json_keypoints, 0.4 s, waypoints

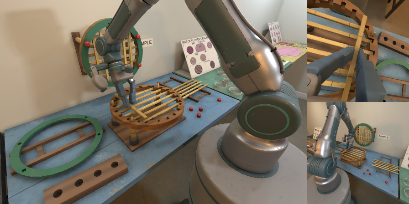R 431 223 150, -51 -4 -86, -12 99 2, 11. Base. Camera -91 427 516, 71 -45 -54, -53 -85 0
{"arm": {"points": [491.4, 227.7, 253.9, 432.7, 207.2, 150.1, 428.9, 238.4, 150.8]}, "base": [0.0, 0.0, 0.000]}

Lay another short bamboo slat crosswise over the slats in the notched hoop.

{"arm": {"points": [487.7, 225.0, 243.3, 428.6, 213.8, 139.0, 426.2, 233.6, 140.1]}, "base": [0.0, -0.1, 0.000]}
